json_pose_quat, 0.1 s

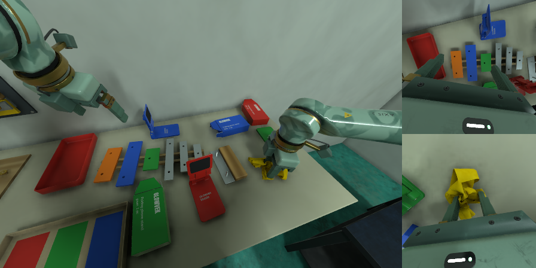R 450 -226 840, -1 0 -100, -98 18 1, 43. L 493 265 1028, 37 2 -93, -14 -99 -8, 110. Base. Camera 209 1 1238, 71 1 -71, 1 -100 0
{"right": {"position": [0.450, -0.226, 0.840], "rotation": [0.001, 0.641, -0.768, -0.003], "gripper": 0.043}, "left": {"position": [0.493, 0.265, 1.028], "rotation": [0.027, -0.979, 0.074, -0.189], "gripper": 0.110}, "base": [0.000, 0.000, 0.000]}

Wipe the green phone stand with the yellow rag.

{"right": {"position": [0.450, -0.226, 0.841], "gripper": 0.053}}
